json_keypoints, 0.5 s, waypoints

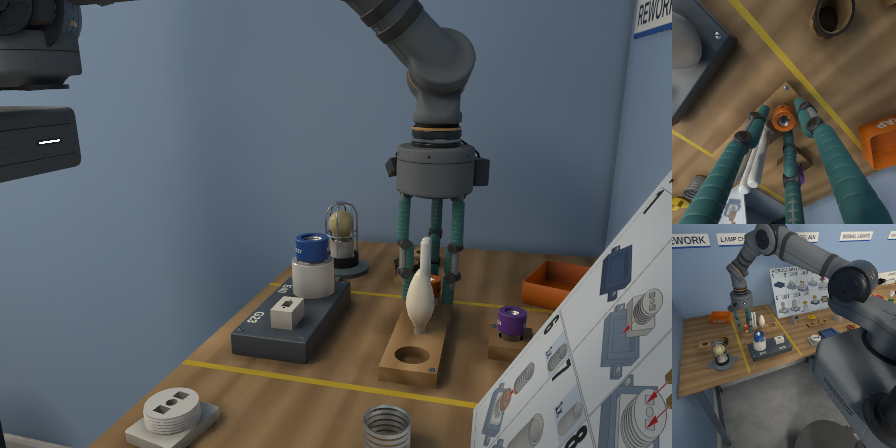R 619 263 43, -1 0 -100, 4 100 -1, 47. Camera 687 -436 326, -27 93 -26, 96 27 -2
{"arm": {"points": [621.2, 263.7, 163.0, 618.1, 229.7, 43.2, 620.8, 296.5, 42.8]}}

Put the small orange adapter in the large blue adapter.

{"arm": {"points": [620.9, 263.5, 162.0, 618.4, 238.1, 42.1, 620.5, 288.0, 41.9]}}
